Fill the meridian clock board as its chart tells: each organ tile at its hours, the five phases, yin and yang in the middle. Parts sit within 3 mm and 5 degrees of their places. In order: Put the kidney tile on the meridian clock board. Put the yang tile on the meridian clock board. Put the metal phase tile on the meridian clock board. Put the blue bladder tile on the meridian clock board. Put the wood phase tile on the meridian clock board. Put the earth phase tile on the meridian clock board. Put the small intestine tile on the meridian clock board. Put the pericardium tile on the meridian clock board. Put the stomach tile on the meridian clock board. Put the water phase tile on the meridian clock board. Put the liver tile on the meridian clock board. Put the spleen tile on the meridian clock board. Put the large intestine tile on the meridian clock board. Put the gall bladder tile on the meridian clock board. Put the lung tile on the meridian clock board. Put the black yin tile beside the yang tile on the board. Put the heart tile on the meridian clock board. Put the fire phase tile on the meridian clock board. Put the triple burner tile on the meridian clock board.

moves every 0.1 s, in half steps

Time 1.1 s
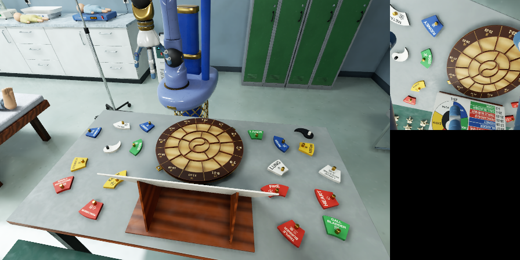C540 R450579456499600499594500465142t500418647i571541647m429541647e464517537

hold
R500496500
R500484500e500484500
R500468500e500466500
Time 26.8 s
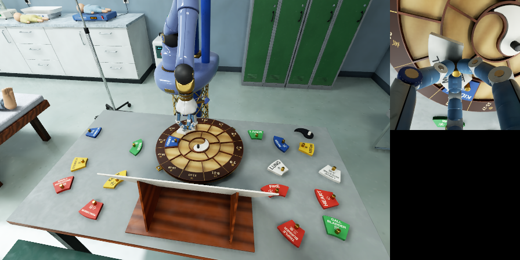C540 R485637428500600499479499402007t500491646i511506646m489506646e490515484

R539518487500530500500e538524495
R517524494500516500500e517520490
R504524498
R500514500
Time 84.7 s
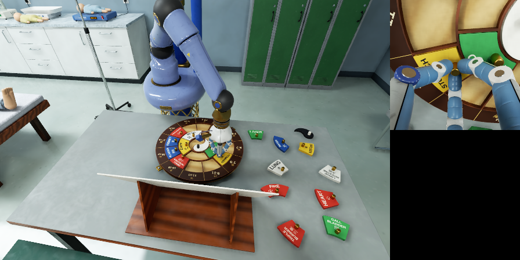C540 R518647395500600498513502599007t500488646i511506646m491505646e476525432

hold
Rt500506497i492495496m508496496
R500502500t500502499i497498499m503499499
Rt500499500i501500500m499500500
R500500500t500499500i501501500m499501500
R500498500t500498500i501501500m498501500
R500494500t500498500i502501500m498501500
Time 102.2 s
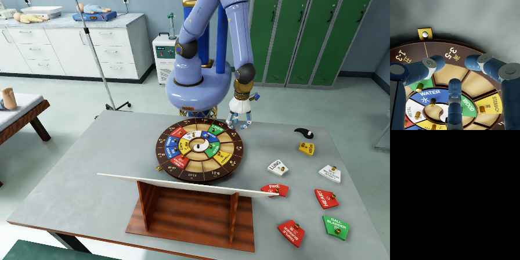C540 R542636426500600503502503400030t500477647i520511647m480511646e523505461

B495543488
B495545487
B495546487
B495547487
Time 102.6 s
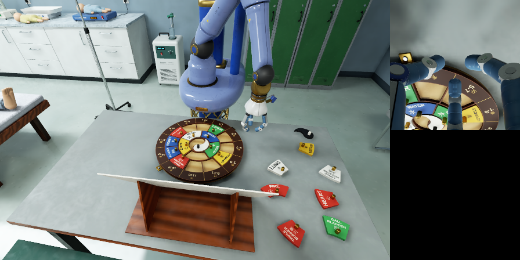C540 R556636422500600503498503400030t500477647i520511647m480511646e540505458

B495547486
B495547486
B495547487
B495546487
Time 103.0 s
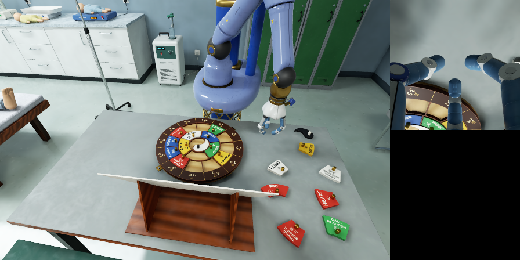C540 R575636416500600503494503400030t500477647i520511647m480511646e558505453

B495545487
B496544487
B496543488
B496541488
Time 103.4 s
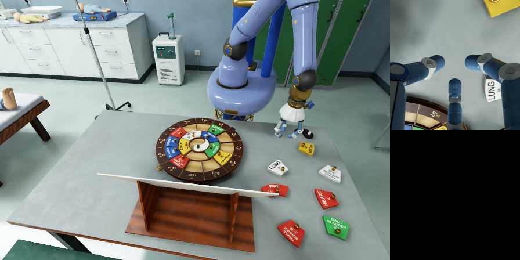C540 R588636411500600503490503401030t500477647i520511647m480511646e575505447

B495539489
B496537489
B496534490
B497532491
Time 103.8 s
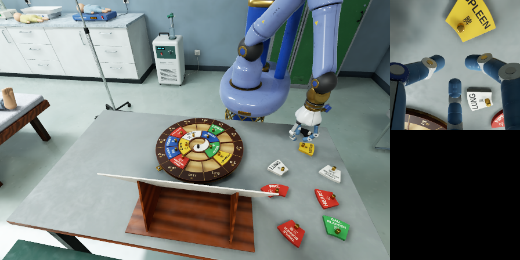C540 R603637405500600504487503401030t500477647i520511647m480511646e588505443

B497529492
B497525493
B497522494
B498519494
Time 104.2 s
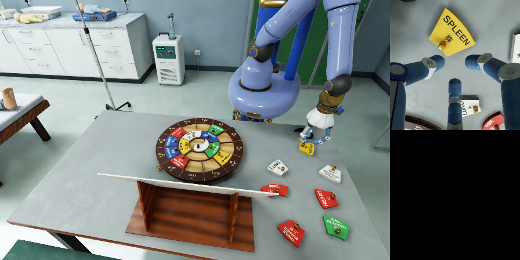C540 R611636401500600503485503401030t500477647i520511647m480511646e598505439

B498515495
B499512497
B499508498
hold
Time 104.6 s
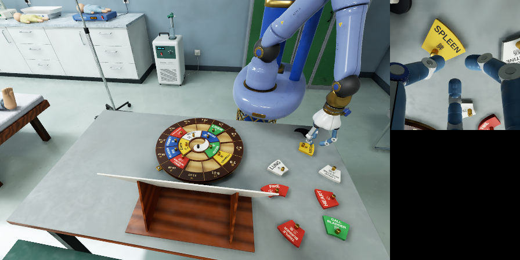C540 R615636399500600503484503401030t500477647i520511647m480511646e603505437

hold
hold
hold
hold
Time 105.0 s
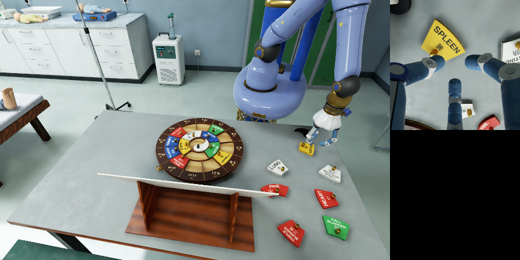C540 R616636399500600503484503401030t500477647i520511647m480511646e603505437

hold
R491514518498500500500
R482528534496502501500
R477534541494502501500
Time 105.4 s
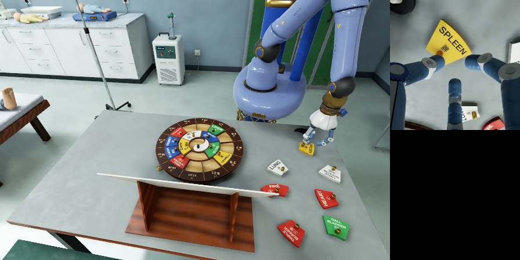C540 R614640403500600502483502401030t500477647i520511647m481511646e603505437

R479532539496502501500
R486518525498502500500
hold
hold
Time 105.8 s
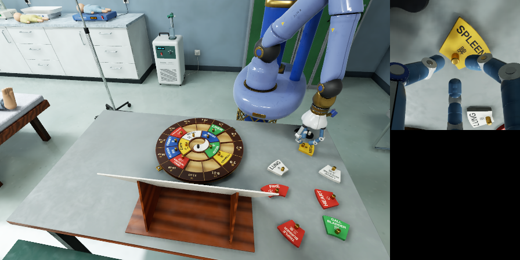C540 R611644408500600500482500402030t500477647i520511647m481511646e603505436

R500500500
R500502500t500503500i498499500m502499500
R502514500t500505500i496498500m504498500
R502526502t500505500i496498500
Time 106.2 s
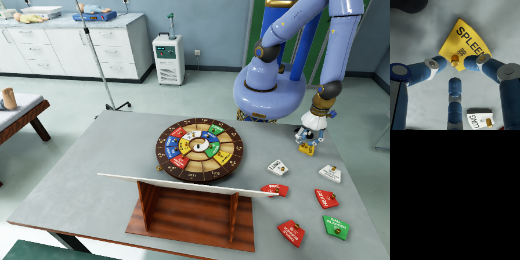C540 R611646408500600500482500402024t500481647i518510647m483510646e603506435

R502528502t500505500i496498500m504498500
R500522500t500505500i496498500m504498500
R500510500t500505500i496498500m504497500
Rt500505500i496498500m504497500
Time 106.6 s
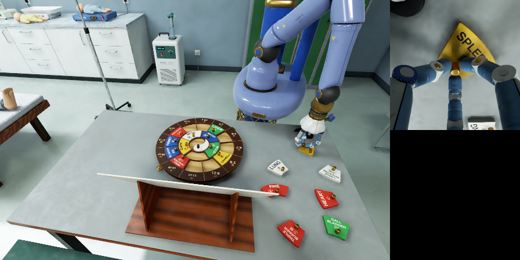C540 R611650408499600500482500402013t500487647i513508647m487507647e605510431

R500500500t500505500i495497500m504497500
Rt500505500m504498500
Rt500501499i498499499m502499499
Rt500504497i494497496m506497496
R500498500t500507496i490494494m510494494
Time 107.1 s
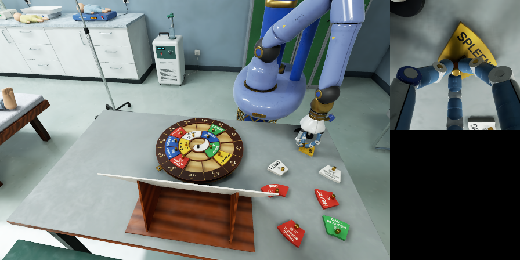C540 R611650408500600500482500402008t500489647i511506647m489506647e605510431

R500484500t500509495i489494493m511494493
R498468500
R486456499500504500500t500508496m510494494
R466450494500508500500
